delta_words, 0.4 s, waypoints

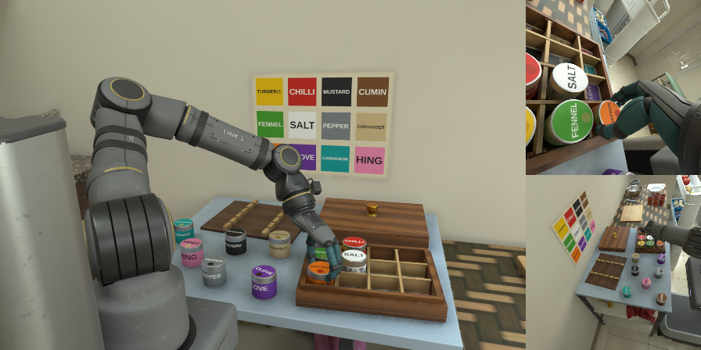R 100 416 705, 1 100 -1, 53 -1 -85, 43, tips 13 10 104, 18 65 105, 3 66 105. Base. Camera 478, -1 30 95, 100 3 0

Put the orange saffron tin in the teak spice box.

R right 1 up 1 open 8t500496500i500504500m500504500 B500500500
